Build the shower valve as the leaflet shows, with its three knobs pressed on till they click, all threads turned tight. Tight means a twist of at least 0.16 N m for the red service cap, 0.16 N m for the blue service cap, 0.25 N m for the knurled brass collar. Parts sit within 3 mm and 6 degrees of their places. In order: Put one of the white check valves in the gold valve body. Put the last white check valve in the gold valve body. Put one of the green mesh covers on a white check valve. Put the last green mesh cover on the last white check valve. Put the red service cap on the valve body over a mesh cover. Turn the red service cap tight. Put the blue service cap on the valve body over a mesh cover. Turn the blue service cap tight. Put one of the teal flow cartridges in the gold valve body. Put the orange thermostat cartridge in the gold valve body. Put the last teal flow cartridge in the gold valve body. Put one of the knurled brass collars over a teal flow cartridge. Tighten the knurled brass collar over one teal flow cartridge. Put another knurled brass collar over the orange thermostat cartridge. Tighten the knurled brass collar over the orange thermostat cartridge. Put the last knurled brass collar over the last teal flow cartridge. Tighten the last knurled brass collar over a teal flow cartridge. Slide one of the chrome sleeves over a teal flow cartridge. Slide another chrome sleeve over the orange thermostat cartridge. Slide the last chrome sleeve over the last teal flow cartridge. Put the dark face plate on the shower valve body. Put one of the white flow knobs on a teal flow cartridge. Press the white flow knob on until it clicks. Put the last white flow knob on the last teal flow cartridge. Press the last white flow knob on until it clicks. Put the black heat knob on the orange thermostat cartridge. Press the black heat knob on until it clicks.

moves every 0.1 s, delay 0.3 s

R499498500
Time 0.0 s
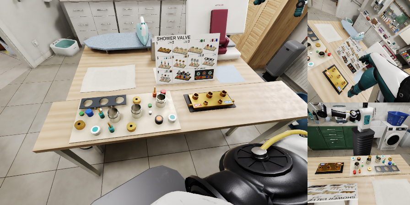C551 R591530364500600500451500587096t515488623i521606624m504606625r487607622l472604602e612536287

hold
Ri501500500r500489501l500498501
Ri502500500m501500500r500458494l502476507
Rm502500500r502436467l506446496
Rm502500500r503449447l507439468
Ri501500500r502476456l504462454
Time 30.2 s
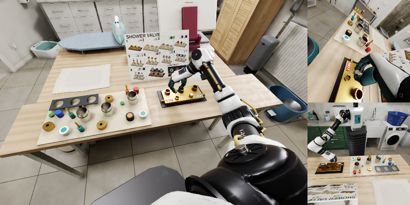C551 R537637379500600500400500498010t516535624i524560625m506560625r490543556l478542551e580600307

hold
hold
R501502499
R502507499
R501509499
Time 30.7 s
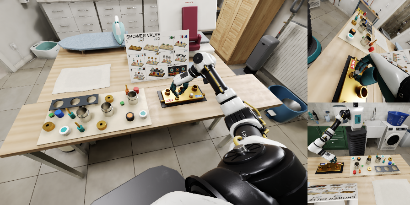C551 R538639379500600500400500496010t516535624i524560625m506560625r490543556l478542551e580600306

R500509499
R499507499
R500507499
hold
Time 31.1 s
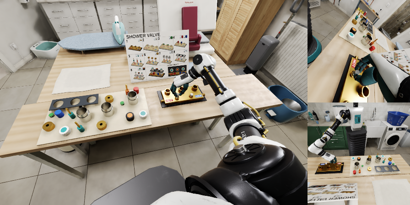C551 R539642379500600500400500496010t516535624i524560625m506560625r490543556l478542551e579602306

hold
hold
hold
hold
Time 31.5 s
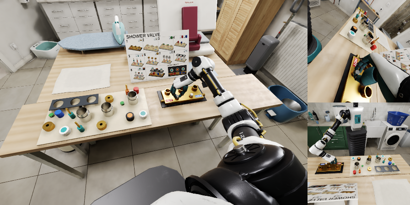C551 R539645379500600500400500496010t516535624i524560625m506560625r490543556l478542551e579602306

hold
R500498498
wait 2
R500499499
hold
R500498499t500508498i499496499m500495498
Rt500503499i500499499m500498499
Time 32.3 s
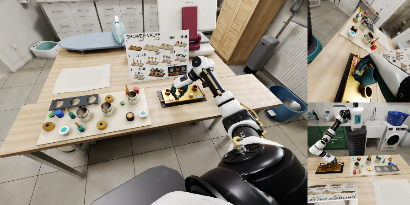C551 R539645379500600500400500496010t516535624i524560625m506560625r490543556l478542551e579602305

R500497498t500499500i500501500m500501500
Rt500497500i500504500m500503500
R500497498t500495500i500505500m500505500
R500491499t500492500i500508500m500507500r500500503l501498502
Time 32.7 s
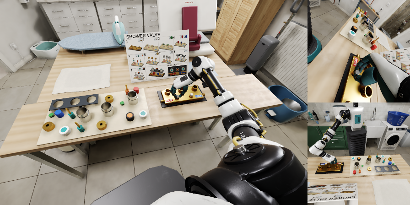C551 R539645379500600500400500496012t515534624i524560625m506561625r490543556l478542551e579602305

R498483499r500499504l500499503
R492470498500501500500t500492500i500507501m500507500r500498507l501498505
R483462497500503500500r500499504l500499503
R468464496500506500500m500503500r499501503l501498503
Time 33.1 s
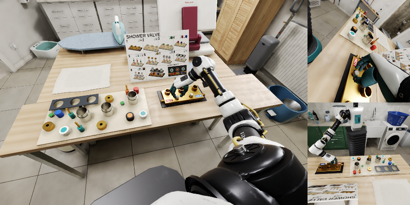C551 R539642379500600500400500496026t515527624i524568625m506567625r490542558l478541553e580601306

R455474494500508500500r500500502l500499503
R445485493500509500500r500500502
R442493494500510500500
R441498494500510500500r500499501l500500501
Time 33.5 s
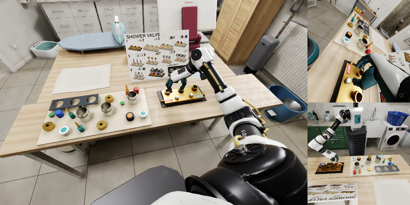C551 R528630378500600500400500503035t515522624i524572626m506572625r490542563l479539557e577602307

R441498493500510500500r500499501
R442498493500510500500r500499501
R442498493500510500500r500500501
R441499493501510500500
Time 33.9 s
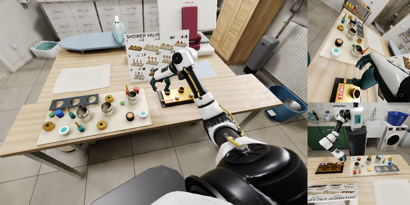C551 R506629376500600500401500516036t515522624i524572626m506572625r490540565l478539559e557612307

R442499493501510500500
R442499493501510500500
R444500493500510500500
R445508493500510500500
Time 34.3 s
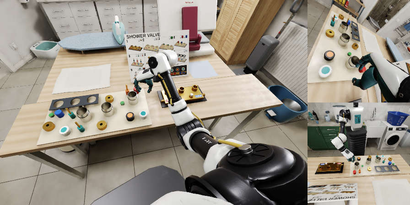C551 R484629373500600500404500529036t515522624i524572626m506572625r490540566l478539559e531618303

R450518494501509499500
R462531495501506499500
R476537497501504500500
R490534498
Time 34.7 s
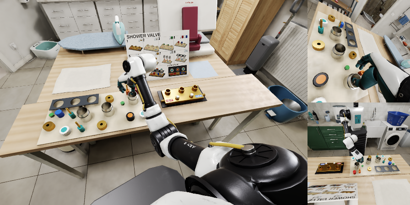C551 R463632371500600499409500542036t515522624i524572626m506572625r490540566l478539559e510617296

R497524499
R500511499
R500504499
hold
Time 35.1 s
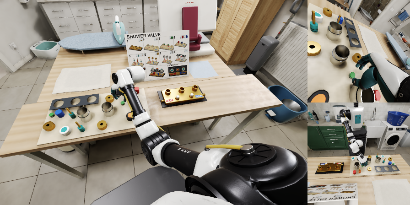C551 R457645371500600500411500545036t515522624i524572626m506572625r490540566l478539559e507618291

hold
hold
R501505499500501500500
R502512499500502500500
R502516499
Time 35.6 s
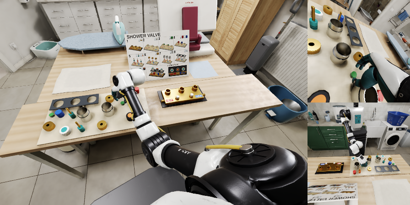C551 R457646371500600500411500545036t515522624i524572626m506572625r490540566l478539559e507619291

R501513499
R500508499
hold
hold
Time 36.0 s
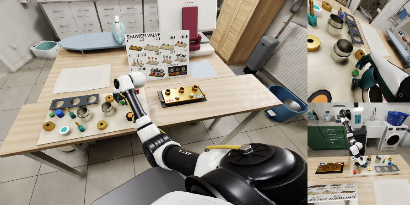C551 R458652371500600500411500546036t515522624i524572626m506572625r490540566l478539559e508620290

Rt500506500i500493500m500494500
Rt500505500i500495500m500496500
Rt500506499i500496499m500497499r500500499
Rt501512497i499494498m500495498r500500497l501501498
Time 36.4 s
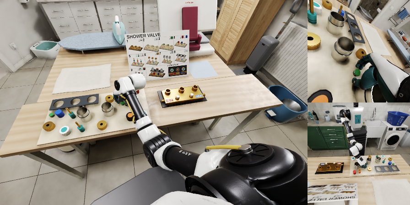C551 R458653371500600500411500546034t515522624i524571626m506571625r490540566l478539559e508620290

Rt501517495i499491497m500492497l501501497
Rt499500501i500497501m500497501r500500501l500500501
Rt499497501i500501500m500501501
Rt500504499i500498499m500499499r499500500l500500501
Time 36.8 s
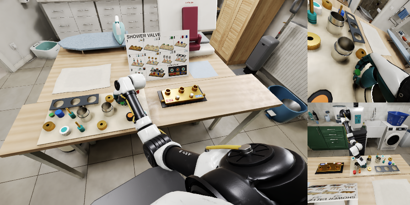C551 R458653371500600500411500546017t516532623i523564625m506565624r490541564l479539557e508620290

Rt502514496i499496498m500496498r500500497l501500497
Rt501513496i499494499m500495498l501501497
Rt501512496i499493498m500493498r500500497
Ri499492498m500492498r500500497l501501498
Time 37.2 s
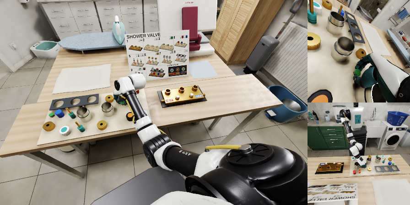C551 R458653371500600500411500546018t516532623i523564624m506565624r490540564l479539558e508620290

Ri499492498l500500498
Rt500512497r500500497l500500498
Rl500500498
Rr500501497l500501498
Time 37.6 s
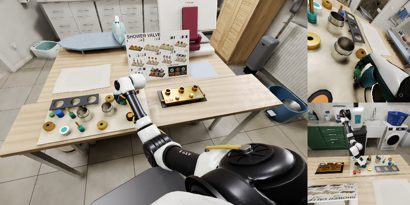C551 R458653371500600500411500546016t516532623i523563625m506564625r490540560l479540555e508620290

R500494499
R500487498
R501475499t501513496r499501499l500501499
R502463499
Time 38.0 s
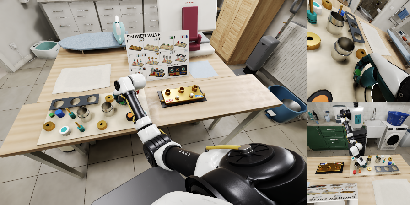C551 R458653371500600500411500546016t515532624i523562625m506564625r490541557l479541552e508620290

R509453500500499499500
R519451501500497499500r500501499l500500499
R533458503500494500500
R546471505500492500500
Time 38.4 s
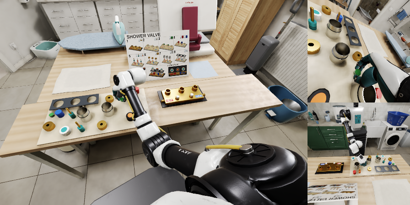C551 R459640371500600500411500546016t515532624i523563625m506564625r490542557l478542552e507618292

R554485506500490500500
R558494506499490500500
R558497505499490500500
R558498505499490500500
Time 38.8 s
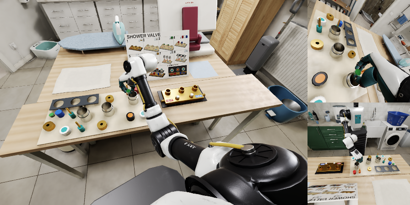C551 R475629373500600501407500537016t515532624i523563625m506564625r490543556l478542551e520618301

R558498506500490500500
R557498506500490500500
R558498506500490500500
R557498505500490500500
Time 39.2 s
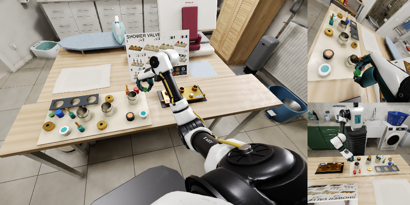C551 R497628376500600500403500525016t515532624i523563625m506564625r490543556l478542551e546616306

R557498505500490500500
R557498506500490500500
R557498506500490500500
R557499506499490500500
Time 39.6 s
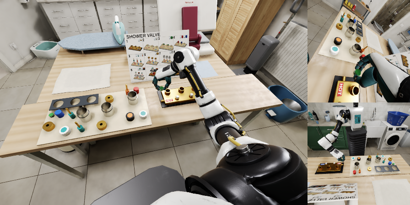C551 R519628378501600500401501511016t515532624i523563625m506564625r490543556l478542551e570606308

R557500505499490500500
R557501506500490500500
R553508505500491500500
R545518504500492500500
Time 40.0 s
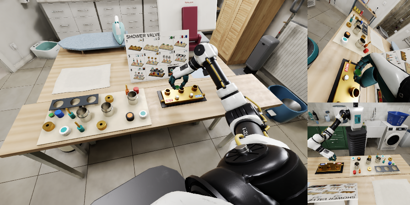C551 R541628381500600500400500498016t515532624i523563625m506564625r490543556l478542551e582595309

R531524502500495500500
R514523500
R504515499501499499500
R499507498
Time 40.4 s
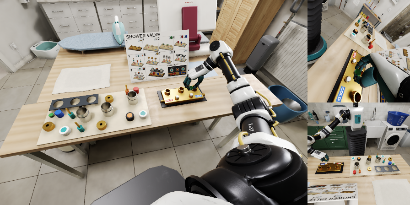C551 R559635384499600500401499487016t515532624i523563625m506564625r490543556l478542551e583591311

hold
hold
hold
R501502498
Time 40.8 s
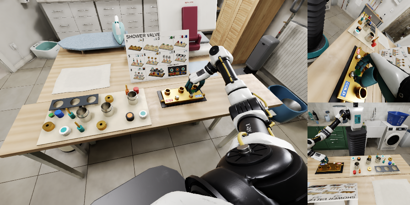C551 R560639384500600500401500486016t515532624i523563625m506564625r490543556l478542551e582593311

R501506498
R501508497
R500507498500500500500
R500507498
R499506499
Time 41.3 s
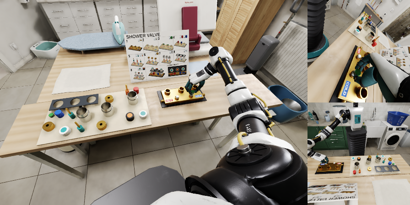C551 R561641384500600500401500487016t515532624i523563625m506564625r490543556l478542551e582593311

R499503498
hold
hold
hold
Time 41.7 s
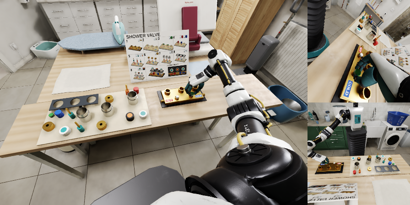C551 R561645383500600500401500487016t515532624i523563625m506564625r490543556l478542551e580594311

Rt501510497i499495498m500496498
Rt500503499i500498499m500498499
Rt500499500i500501500m500501500
R500496499t500497500i500503500m500503500
R500490499t500495500i500505500m500505500
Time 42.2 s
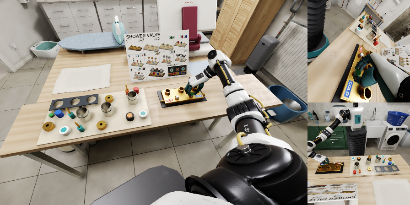C551 R561645383500600500401500487017t515532624i523563625m506564625r490543556l478542551e581594311

R499482499t500498500i500502500m500502500r500499502l500499501
R494469503500503500500t500494500i500505500m500504500r500498503
R487461509500506500500i500504501m500503501r500498506l501498505
R477463519500510500500i500504501m500503501l501499504
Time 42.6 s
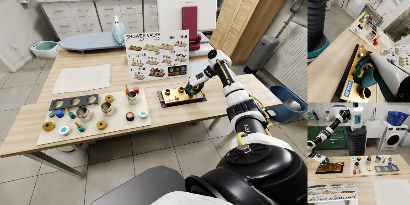C551 R561643383500600500401500487025t515528624i523566625m506568625r490543556l478542551e581593311

R470475524500513500500t500498501
R471487523500512500500i500501500m500501500r500500502l500500502
R480494517500509500500r500500502
R490497508500505500500t500499500r500500502l500500502
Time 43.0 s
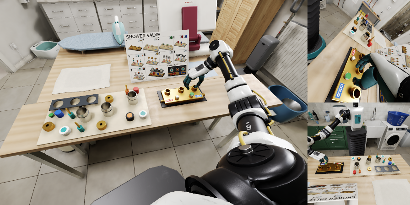C551 R555631389500600500400500496033t515523624i524571626m507571625r490540562l478540555e577591316

Rr500500502
R499498498r500500502l501500502
Rr500500502
hold
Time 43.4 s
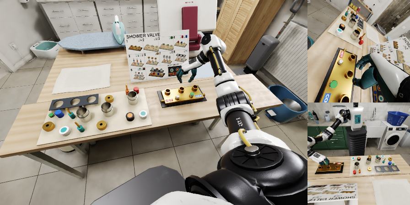C551 R549629395500600499400500507035t515522625i524572625m507572625r490540564l478539557e571592318

Rl500500501
hold
R500498498 B500500505
B500500513
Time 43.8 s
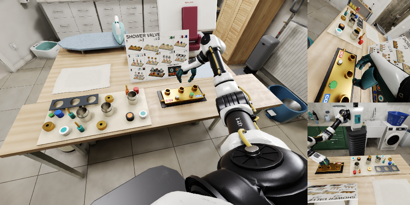C551 R548629395500600500400500507035t515521624i524572625m507572625r490540566l479539559e571592318

B500500524
B500500534
B500500544
B500500552
B500500559
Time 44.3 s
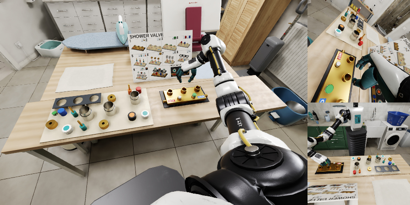C551 R548629395500600500400500507035t515521624i524572625m507572625r490540566l478539559e570592319

B500500566
B500500574
B500500579
B500500581
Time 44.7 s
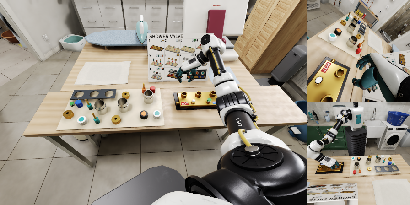C551 R548629395500600500400500507035t515521624i524572625m507572625r490540566l478539559e569592320

B500500585
B500500586
B500500586
B500500585
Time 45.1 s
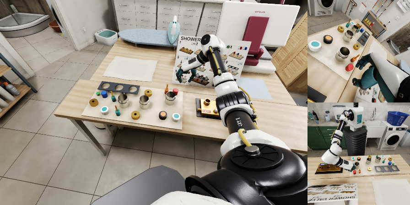C551 R548629395500600500400500507035t515521624i524572625m507572625r490540566l478539559e568592320

B500500583
B500500580
B500500574
B500500569
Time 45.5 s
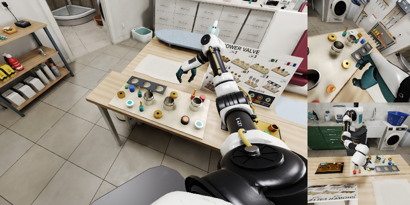C551 R548629395500600500400500507035t515521624i524572625m507572625r490540566l478539559e568592320

B500500561
B500500554
B500500545
B500500535
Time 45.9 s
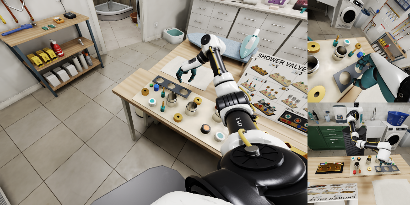C551 R548629395500600500400500507035t515521624i524572625m507572625r490540566l478539559e569592319

B500500526
B500500515
hold
hold
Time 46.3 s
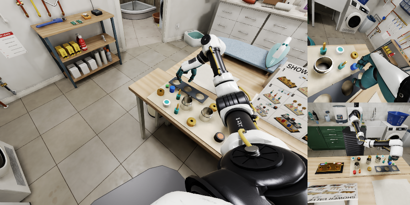C551 R548629395500600500400500507035t515521624i524572625m507572625r490540566l478539559e571592318

hold
hold
hold
R495498502500502500500
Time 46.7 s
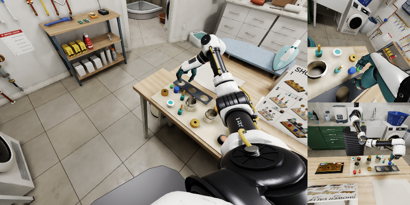C551 R548629395500600500400500507035t515521624i524572625m507572625r490540566l478539559e571592318

R489498506500504500500
R480500513501507500500
R473504518501509500500
R468513521501511500500
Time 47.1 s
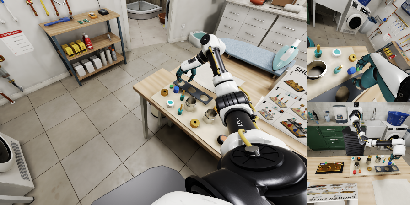C551 R547629396500600499400500509035t515521624i524572625m507572625r490540566l478539559e569592319

R469523521500511500500
R477531515500508499500
R486534508
R495528502501502499500
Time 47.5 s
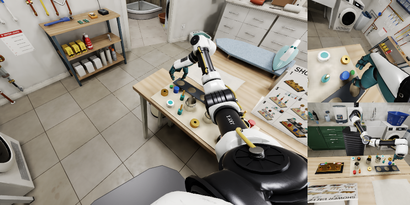C551 R536634404500600500402500522036t515521624i524572625m507572625r490540566l478539559e558593323

R499519499501501500500
R500508498
R500502497
hold
